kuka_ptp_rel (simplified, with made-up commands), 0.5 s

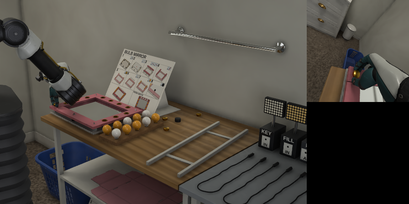R joints -2 38 99 32 -58 10, 445 -430 57, 0 0 -100, 100 -5 0, 23, tips 15 25 124, 24 62 126, 6 64 125, -10 40 66, -22 39 60. Torso joints 399. Base. Camera -1563 92 779, 83 -45 -34, -48 -88 -1

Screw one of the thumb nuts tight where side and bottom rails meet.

PTP_REL {A1 0.58, A2 -4.10, A3 0.55, A4 -11.29, A5 -3.37, A6 12.22}
GRIP(2.7)
SET_thumb({thumb_x 3.4, thumb_y 31.4, thumb_z -11.2})
SET_index({index_x -2.6, index_y -12.0, index_z -5.7})
SET_middle({middle_x -0.3, middle_y -14.4, middle_z -6.1})
SET_ring({ring_x 0.0, ring_y 0.0, ring_z -3.6})
SET_little({little_x 0.9, little_y 0.0, little_z -3.3})
SET_base({forward 0.1, left 0.2, turn_left 0.04})
